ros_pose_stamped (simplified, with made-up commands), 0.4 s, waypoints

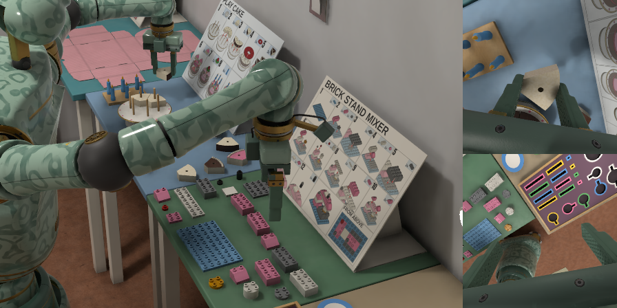R 603 -355 339, 0 0 -100, 0 -100 0, 110. L 399 682 100, 1 1 -100, 97 -25 1, 45. Base. Camera 461 -1454 1081, 6 86 -51, 100 -6 1
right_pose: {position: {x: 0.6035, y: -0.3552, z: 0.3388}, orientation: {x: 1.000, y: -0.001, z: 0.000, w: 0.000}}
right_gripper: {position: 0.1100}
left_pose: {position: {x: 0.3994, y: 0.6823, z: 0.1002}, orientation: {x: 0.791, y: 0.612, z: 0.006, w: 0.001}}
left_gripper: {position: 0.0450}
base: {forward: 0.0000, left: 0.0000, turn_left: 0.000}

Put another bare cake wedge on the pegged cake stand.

right_pose: {position: {x: 0.6036, y: -0.3556, z: 0.3387}, orientation: {x: 1.000, y: 0.000, z: 0.000, w: 0.000}}
left_pose: {position: {x: 0.3866, y: 0.5733, z: 0.1377}, orientation: {x: 0.788, y: 0.615, z: 0.000, w: 0.004}}
left_gripper: {position: 0.0400}
base: {forward: 0.0002, left: 0.0000, turn_left: 0.000}
